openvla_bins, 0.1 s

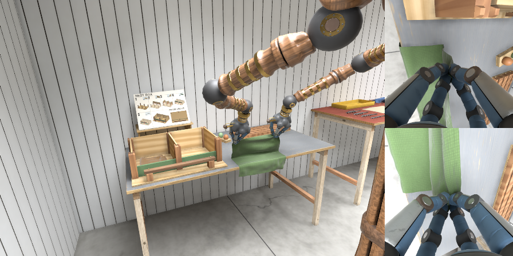R 598 46 1527, -6 75 66, 47 -56 68, 2, tips 0 -10 181, 8 1 179, 1 11 184, -10 -3 184. L 297 85 1439, -6 75 65, -88 -35 32, 0, tips 0 11 182, 12 0 182, 0 -6 182, -14 3 175. Base. Camera 683, -7 -95 -30

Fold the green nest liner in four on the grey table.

125 120 130 127 126 128 0 128 128 128 128 128 128 128 128 128 128 128 128 126 120 130 128 128 128 0 128 128 128 128 128 128 128 128 128 128 128 128 128 128 128
